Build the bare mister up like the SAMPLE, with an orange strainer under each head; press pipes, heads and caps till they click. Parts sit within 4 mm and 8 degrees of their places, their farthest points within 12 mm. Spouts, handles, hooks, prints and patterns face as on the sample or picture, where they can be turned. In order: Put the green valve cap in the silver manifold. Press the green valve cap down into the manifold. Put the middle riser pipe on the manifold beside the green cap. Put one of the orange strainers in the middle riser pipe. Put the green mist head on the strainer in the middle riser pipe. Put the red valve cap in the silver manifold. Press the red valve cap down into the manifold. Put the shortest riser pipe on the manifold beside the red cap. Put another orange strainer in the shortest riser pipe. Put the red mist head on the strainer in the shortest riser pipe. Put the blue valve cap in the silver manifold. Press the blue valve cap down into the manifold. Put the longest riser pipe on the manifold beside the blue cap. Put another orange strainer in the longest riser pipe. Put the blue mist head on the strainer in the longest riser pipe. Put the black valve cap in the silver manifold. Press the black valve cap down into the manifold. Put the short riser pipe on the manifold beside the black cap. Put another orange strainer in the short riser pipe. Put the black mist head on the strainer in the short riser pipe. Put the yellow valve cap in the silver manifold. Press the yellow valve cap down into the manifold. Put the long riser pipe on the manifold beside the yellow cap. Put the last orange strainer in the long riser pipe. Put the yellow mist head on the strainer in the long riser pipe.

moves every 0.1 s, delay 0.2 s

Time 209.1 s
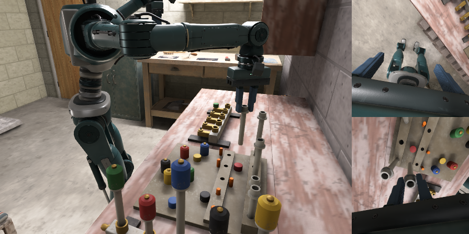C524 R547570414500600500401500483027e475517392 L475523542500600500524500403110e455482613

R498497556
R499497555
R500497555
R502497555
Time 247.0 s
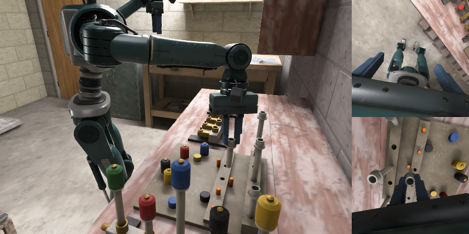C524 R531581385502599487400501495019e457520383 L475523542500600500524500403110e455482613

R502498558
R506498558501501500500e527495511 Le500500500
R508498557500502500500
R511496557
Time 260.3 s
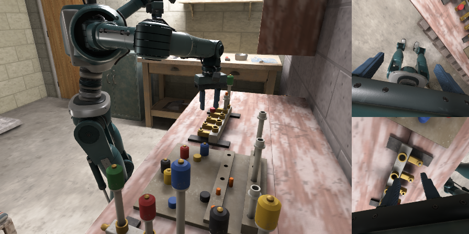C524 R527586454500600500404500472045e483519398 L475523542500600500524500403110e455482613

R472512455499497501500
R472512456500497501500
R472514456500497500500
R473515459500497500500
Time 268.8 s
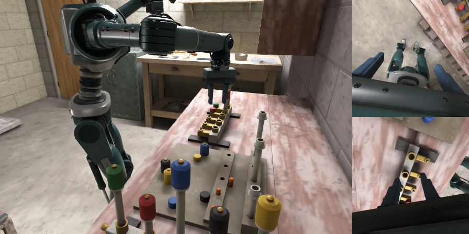C524 R535581453500600500402500483042e484516399 L475523542500600500524500403110e455482613

R478512450
R478512450
R478512451
R478512450
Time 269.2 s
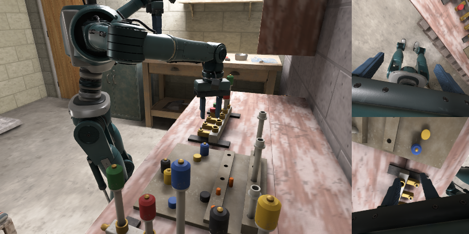C524 R525586432500600501402500483042e466519387 L475523542500600500524500403110e455483613

R478512450
R478513450
R479513450
R478512450
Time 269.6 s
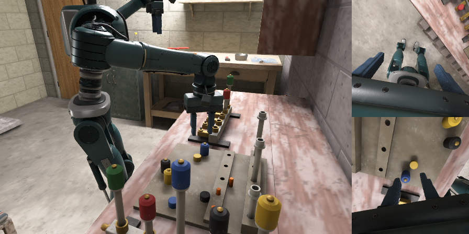C524 R516591412499600501402500483042e449521381 L475523542500600500524500403110e455483613

R478511450
R478512449499501500500
R478513450e478502500 Le501500500
R478514450e482502500
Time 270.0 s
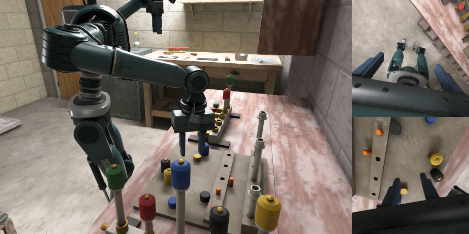C524 R507596391499600501402500483042e435521379 L475523542500600500524500403110e455483613

R479515453e486502501
R483516462
R488516474
R494510486
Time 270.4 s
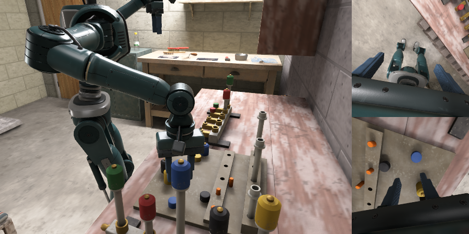C524 R497602370500600501401500484042e428521379 L475523542500600500524500403110e456483613

R498504495
hold
hold
R501508501
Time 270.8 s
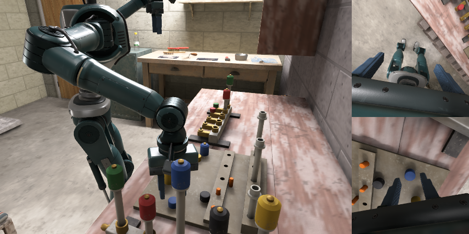C524 R494607363500600501401500484042e428522379 L475523542500600500524500403110e456483613

R501517501500499500500
R500519501
R500515500
R500509500
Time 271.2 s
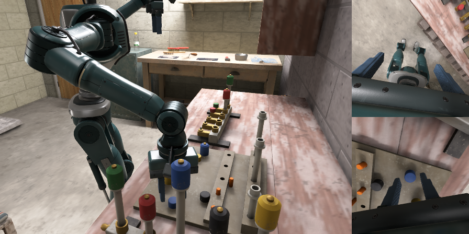C524 R495610363500600501401500483042e429522379 L475523542500600500524500403110e456483613

hold
hold
R500500500500500500460
R500500500500500500460
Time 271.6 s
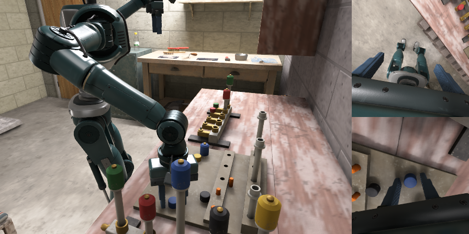C524 R495614363500600501402500483042e432522379 L475523542500600500524500403110e456483613

R500500500500500500460
R500500500500500500466
hold
hold
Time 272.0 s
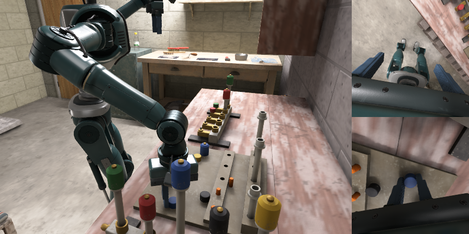C524 R495614363500600501402500483026e432522379 L475523542500600500524500403110e456483613

R500498500
R501487503
R502477508e488500500
R506473519e487501501
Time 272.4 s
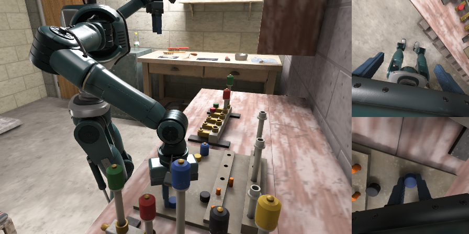C524 R495614363500600501402500483025e432522379 L475523542500600500524500403110e456483613

R510476530500499500500
R514482541
R516489548500499500500
R517492552501499500500
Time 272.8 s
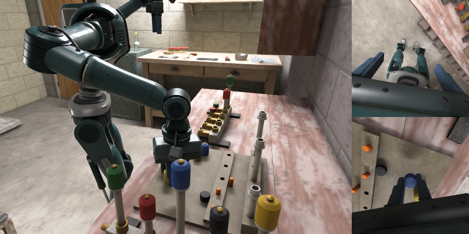C524 R497603373500600500402500482025e427522379 L475523542500600500524500403110e456482613

R517495553501499500500e520502500
R516496552501499500500
R517496552500498500500
R516496551500498500500
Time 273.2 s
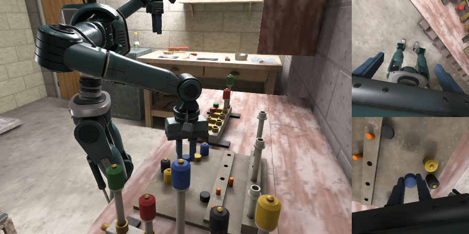C524 R504600394500600500402500481025e434521379 L475524542500600500524500403110e456482613

R516497551
R516497551501499500500
R516496552501498500500
R516496552
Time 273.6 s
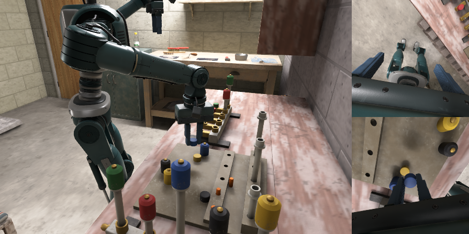C524 R511598415500600500402500479025e447521380 L475523542500600500524500403110e456483613

R517496552500499500500
R517496552500499500500e545497521
R516496552500498500500e544496524
R516496550e542496527
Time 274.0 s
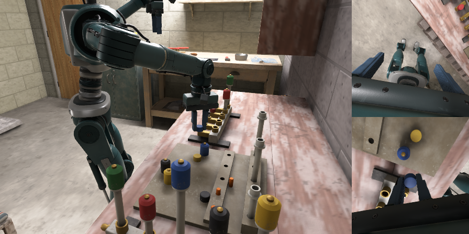C524 R519597437500600500403500477025e464521386 L475523542500600500524500403110e456483613

R516496550500499500500
R517496551500499500500
R516497551500499500500
R516498550500499499500
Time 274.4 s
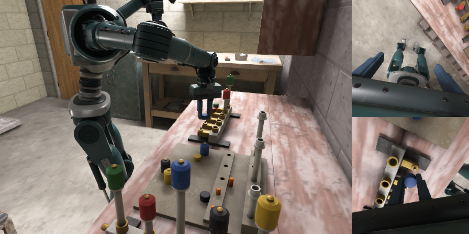C524 R525595458500600499403499475025e482520398 L475523542500600500524500403110e456483613

R516500548501499499500
R513504540
R509508529500499500500
R505506515
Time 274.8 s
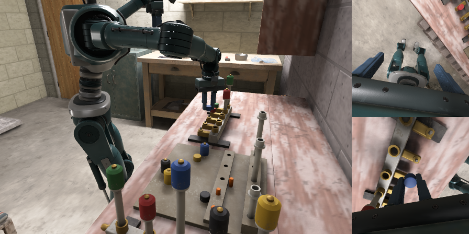C524 R532594479500600499404500473025e496520413 L475523542500600500524500403110e456483613

hold
R500500500
hold
R500502500
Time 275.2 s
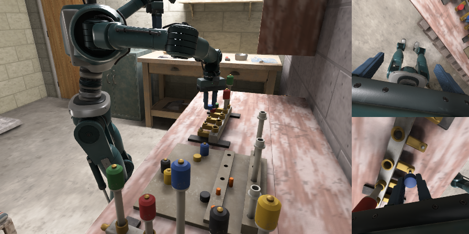C524 R534596485500600499404500473025e501522421 L475523542500600500524500403110e456483613

R500509499
R500516499501500500500
R500518499e501506503
R500515499e501502502
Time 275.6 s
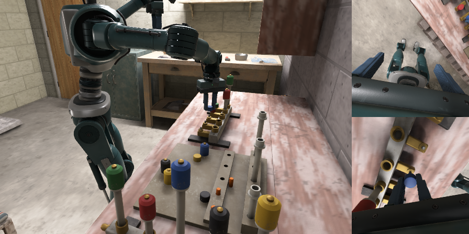C524 R534599484500600499404500473025e501522421 L475523542500600500524500403110e456483613

R499513500e501502502
R499510500500500500510e500506501
R500506500500500500508e500504501
hold
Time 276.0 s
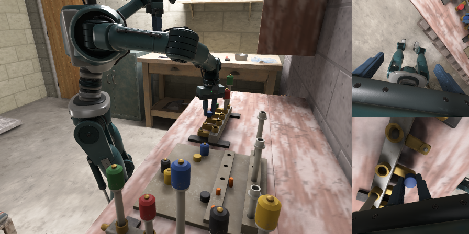C524 R534605484500600500404500473025e501524422 L475523542500600500524500403110e455483613

R500500500
R500498500
R500490499
R501482500
R501485500
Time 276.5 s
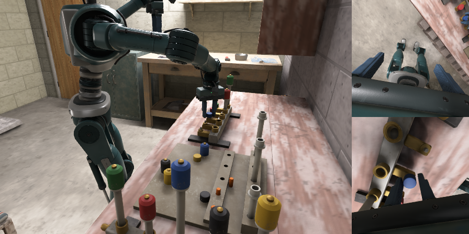C524 R534606484500600500404500473033e501525422 L475523542500600500524500403110e456483613

hold
hold
R500500500500500500467
hold
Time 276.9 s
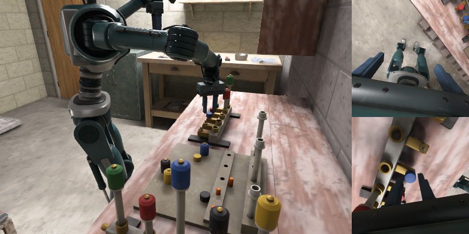C524 R534601484500600500404500473033e501523421 L475523542500600500524500403110e456483613

hold
hold
hold
hold
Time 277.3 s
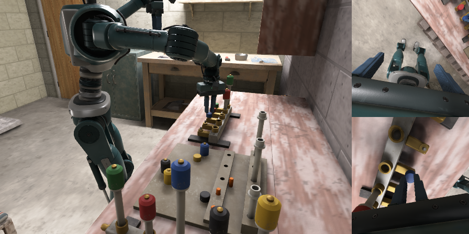C524 R534601484500600500404500473012e501523421 L475523542500600500524500403110e456483613

R500501500
R500505500
R499510499
R498512499
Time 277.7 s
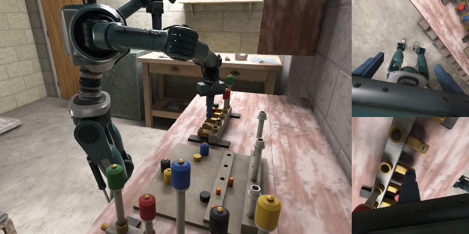C524 R534601484500600500404500473000e501523421 L475523542500600500524500403110e456483613

R497515498
R497520497
R496524497
R496524497
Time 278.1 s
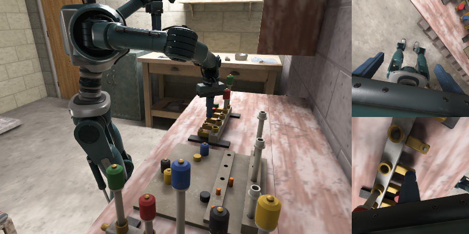C524 R534602484502600501404502473000e501524421 L474523542501600500524500403110e456482613

hold
hold
R498510498
R500497499
R502485495
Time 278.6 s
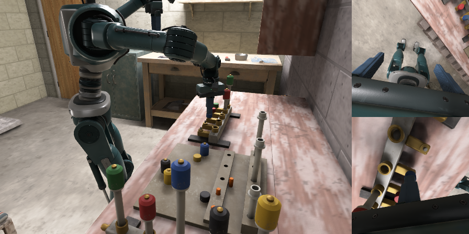C524 R534602484502600501404502473000e501524421 L474523542501600500524500403110e456483613

R504473489500500500536
R508470476500501500500
R514472464500502500500
R517475456e483487475
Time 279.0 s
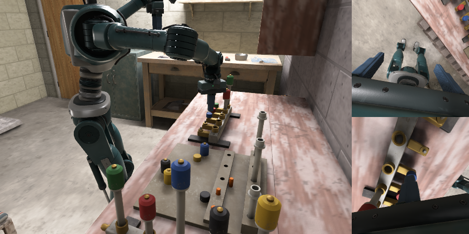C524 R535597482500600500404500473000e500522419 L475523542500600500524500403110e456483613

R517478454500502500500e484489478
R517480452e484491480
R517481453500502500500
R518481453500502500500
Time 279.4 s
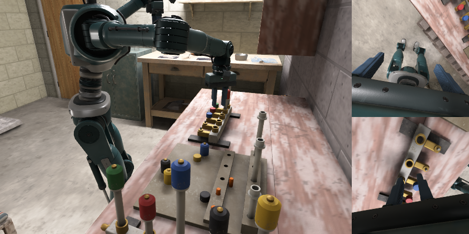C524 R541586465500600500403500475034e493517409 L475523541500600500524500403110e456483613

R518480452500502500500
R518481452499502500500
R518481452499502500500
R518481452499502500500
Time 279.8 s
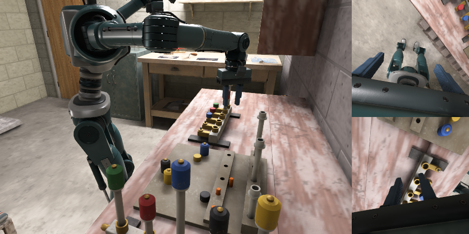C524 R548578445500600501403500478036e487515402 L475523542500600500524500403110e455483613

R517481453500502500500
R517482452500502500500
R517485454
R514492463499501500500
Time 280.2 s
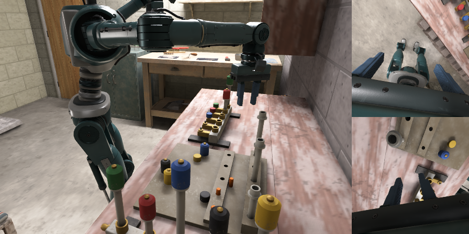C524 R555569426500600501402500480036e484514400 L475523542500600500524500403110e455483613

R510499474
R505502486
hold
hold
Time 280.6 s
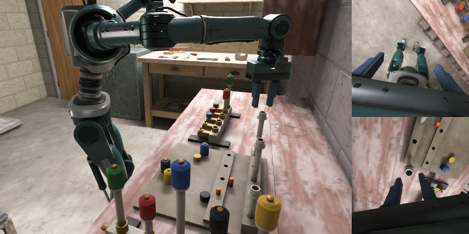C524 R560566410499600502402499482036e486514401 L475523542500600500524500403110e455483613

hold
R500508501e500497500
R500515501500501500500e501501500
R500517501
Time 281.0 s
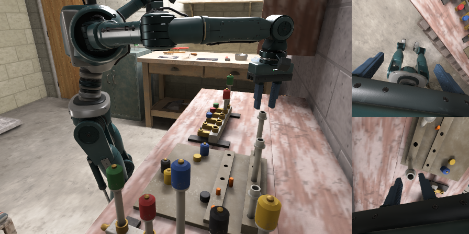C524 R561566409499600501402500482036e486514402 L475523542500600500524500403110e455483613

R500515501
R499508500
hold
R500500500
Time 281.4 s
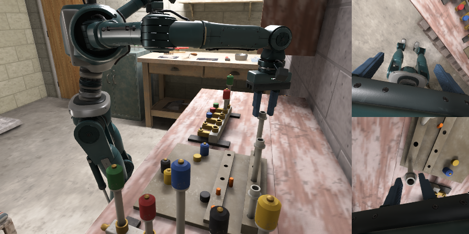C524 R561572409499600501401499483036e487515402 L475524542500600500524500403110e456483613

R501500500500500500464
hold
hold
hold
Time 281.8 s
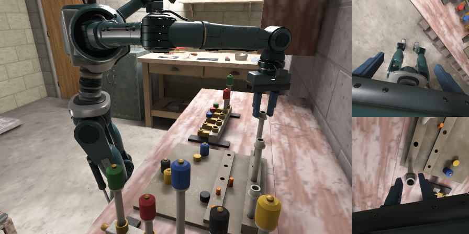C524 R561573409499600501401500483030e486515402 L475523542500600500524500403110e456483613

hold
hold
R500498500
R500488500
R500476501
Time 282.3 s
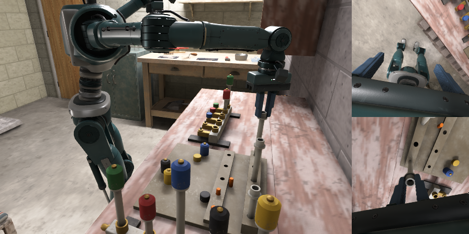C524 R561573409499600501401500483020e487515402 L475523542500600500524500403110e456483613

R499470505
R498473512
R495478526
R492483539
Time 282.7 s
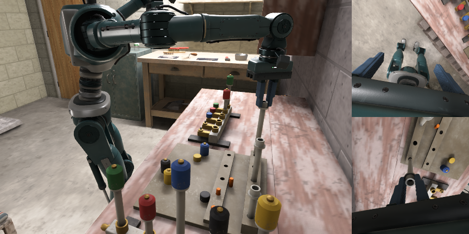C524 R561563410500600501401500483020e486513402 L475523542500600500524500403110e456483613

R490489547
R490492550
R490494552e506493508
R489495551
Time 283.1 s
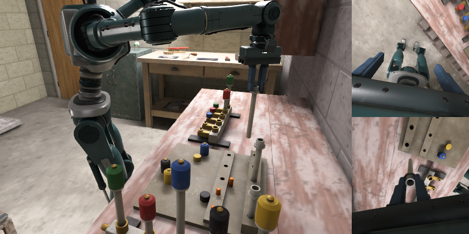C524 R557557427500600500401500483020e487510402 L475523542500600500524500403110e456483613

R489495551
R489495551
R490495551
R490495550
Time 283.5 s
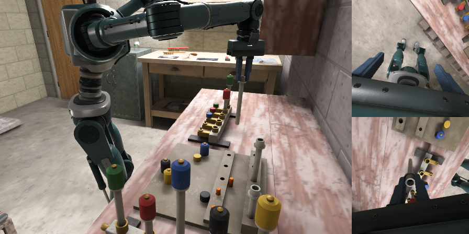C524 R553554448499600500401500483020e490508406 L475523542500600500524500403110e456483613

R489497551
R490499549e513493523
R492504540
R494507528
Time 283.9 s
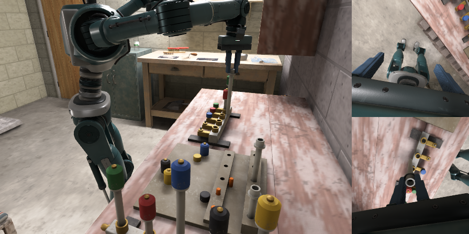C524 R548553469499600500401499483020e496506414 L475523542500600500524500403110e456483613

R496506514
hold
hold
hold
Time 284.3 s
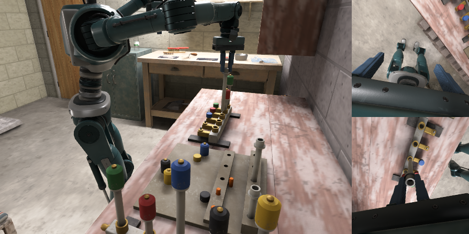C524 R546555479500600500402500483020e499505421 L475523542500600500524500403110e456483613

R500509500
R500517500500500499500
R500519499
R500515499
R500513500
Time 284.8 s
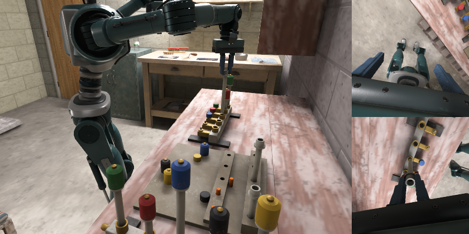C524 R546558479500600500401500483020e499506421 L475523542500600500524500403110e456483613

R500513500
R500513500
R498515499
R498520498
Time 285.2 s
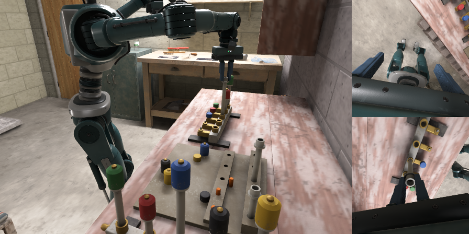C524 R547564479500600500401501483020e500509420 L475523542500600500524500403110e456483613

R499525497
R499525497
hold
hold
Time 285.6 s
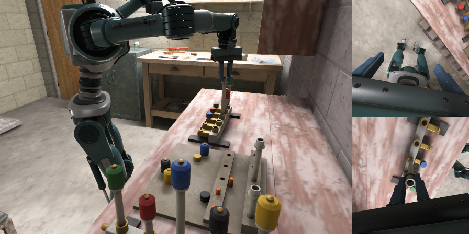C524 R546564479502600501401502483020e499509420 L474523542501600500524500403110e456483613

R500513498
R501503499499500502513
R502501499
R500501500
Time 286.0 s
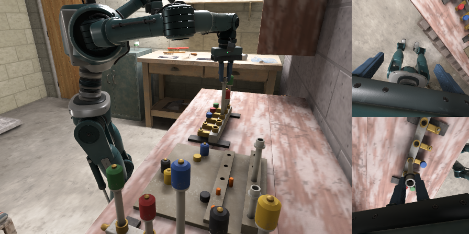C524 R546564479501600501401502483020e499509420 L475524542501600500524500403110e456483613

hold
R498499500
R500489499
R500479496
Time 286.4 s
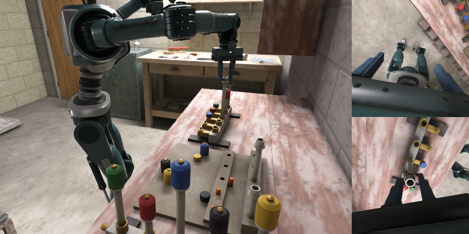C524 R546565479500600500401500483033e500509420 L475523542500600500524500403110e456483613

R498483484500499500500
R497494471499498500500e487495480
R495507457499497500500
R494515450498496499494
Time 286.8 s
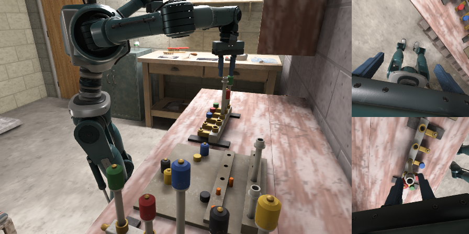C524 R546559475500600500402500482033e498507418 L475523542500600500524500403110e456483613

R493520446498495499500
R493522446498495500500
R494522447498495500500
R494522447497495499500
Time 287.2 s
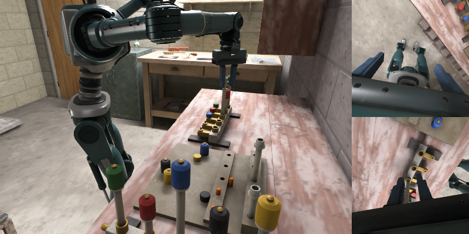C524 R543565454502600498403501476027e489510405 L475523542500600500524500403110e456483613

R494522446497495499500
R494522447498495499500
R494523447498495499500
R494522447497495499500
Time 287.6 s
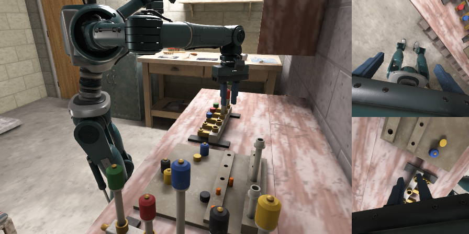C524 R541574432503600495405501469027e478515394 L475523542500600500524500403110e456483613

R494522446497495500500
R494522446498496500500
R494523447498496499500
R494524448498495499500
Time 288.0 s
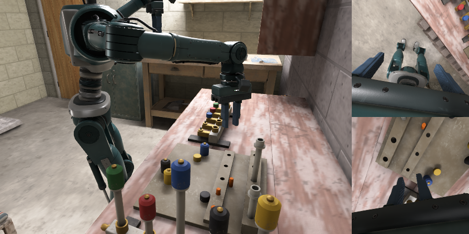C524 R538584409504600492407501462027e468519388 L475523542500600500524500403110e456483613

R494527451498495499500
R494531454498496499500
R496531467498497499500
R498528480498498499500
